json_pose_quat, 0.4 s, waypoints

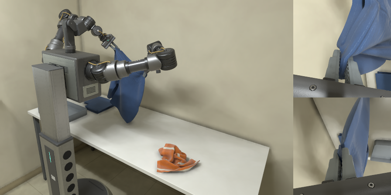R 490 -259 439, 26 54 -80, -94 -5 -33, 3. L 485 11 596, 61 -43 -66, -60 29 -74, 11. Base. Camera -748 -1157 850, 76 54 -36, 59 -81 4
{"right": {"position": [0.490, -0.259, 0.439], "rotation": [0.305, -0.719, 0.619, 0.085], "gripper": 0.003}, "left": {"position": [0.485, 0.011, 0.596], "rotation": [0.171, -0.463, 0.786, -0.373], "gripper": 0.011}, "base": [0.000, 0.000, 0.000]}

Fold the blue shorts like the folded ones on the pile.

{"right": {"position": [0.497, -0.281, 0.463], "rotation": [0.298, -0.717, 0.630, 0.009], "gripper": 0.000}, "left": {"position": [0.490, 0.014, 0.571], "rotation": [0.187, -0.515, 0.759, -0.350], "gripper": 0.006}}
